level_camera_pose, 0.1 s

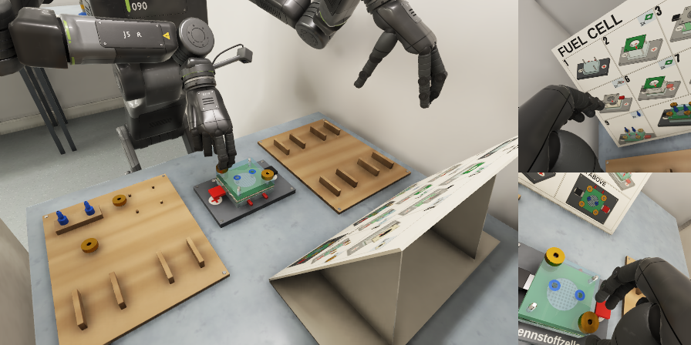R -69 362 487, 1 100 1, 37 0 -93, 36, tips 14 21 124, 24 73 125, 7 73 125, -10 40 66, -21 39 60. L 241 211 489, -1 100 0, -80 0 59, 96, tips 15 12 123, 21 -106 124, 4 -106 125, -13 -107 122, -28 -105 102. Base. Camera 446, 2 64 77, 100 -3 0
R483591372501600501537500407036t500500500i500500500m500500500r500500500l500500500 L560553372499600500420500559096t500500500i500500500m500500500r500500500l500500500 B500500500

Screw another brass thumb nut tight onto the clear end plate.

R481591371501600501539501408036t499499500i499500500 Lr500501500
